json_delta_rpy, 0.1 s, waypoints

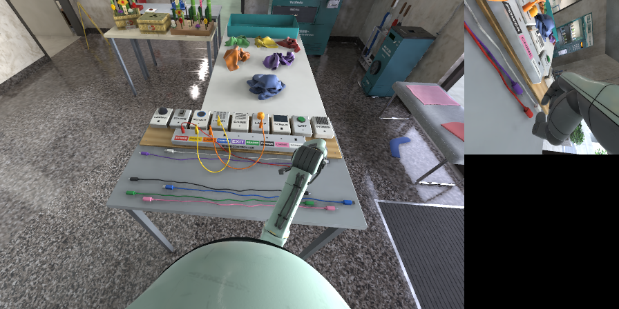R 611 -281 47, 8 -55 -83, 99 -2 11, 9, tips 22 36 128, 23 76 131, 8 53 89, -14 48 80. Base. Camera 106 8 678, 63 7 -77, 11 -99 0

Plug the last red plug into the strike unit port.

{"arm": {"position": {"x": 0.8, "y": -2.3, "z": -10.7}, "rotation": {"roll": -0.3, "pitch": -0.2, "yaw": 0.1}, "thumb": {"thumb_x": 0.3, "thumb_y": -1.0, "thumb_z": 0.3}, "index": {"index_x": -0.1, "index_y": -0.4, "index_z": -0.1}, "middle": {"middle_x": -0.2, "middle_y": -0.6, "middle_z": -0.6}, "ring": {"ring_x": 0.0, "ring_y": 0.0, "ring_z": 0.1}}, "base": {"forward": -0.2, "left": 0.0, "turn_left": 0.0}}
